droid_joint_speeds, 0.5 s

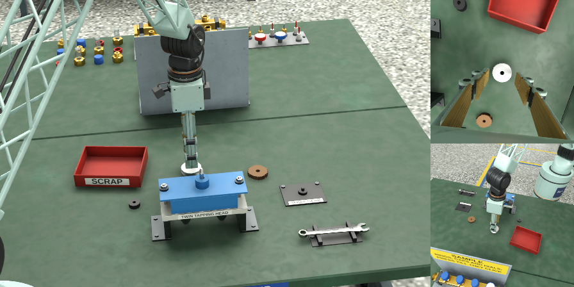R joints 71 47 101 0 33 -123, 284 -754 67, 0 0 -100, 79 -62 0, 68. Torso joints 156. Base. Camera -879 233 1137, 60 -56 -57, -69 -72 -3

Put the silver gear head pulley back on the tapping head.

[0.00, 0.09, 0.01, 0.00, -0.10, 0.00, 0.61, 0.000, 0.000, 0.000, 0.000]
